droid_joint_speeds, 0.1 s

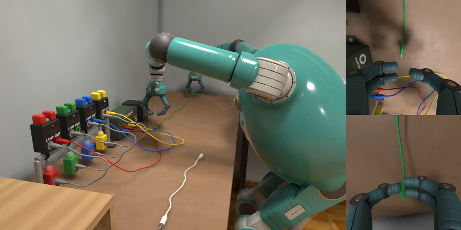R joints 95 102 -87 63 104 -73 -8, 460 -695 41, -1 -16 -99, 99 -15 2, 3, tips 0 -11 129, 12 9 129, -12 9 131. L joints 135 27 -98 77 108 -83 71, 521 -41 70, 1 15 -99, -100 4 -1, 19, tips 0 19 130, 12 -17 130, -12 -17 131. Torso joints 346. Base. Camera 150 1046 414, 25 -93 -29, -97 -26 0

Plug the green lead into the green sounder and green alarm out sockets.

[0.00, 0.00, 0.00, 0.00, 0.00, 0.00, 0.00, 1.00, 0.000, 0.000, 0.000, 0.000, 0.000, 0.000, 0.000, 0.000, 0.000, -0.03, -0.04, -0.01, -0.05, -0.02, 0.02, -0.01, 0.85, 0.000, 0.000, 0.000, 0.000, 0.000, 0.000, 0.000, 0.000, 0.000, 0.000, 0.000, 0.000, 0.00]
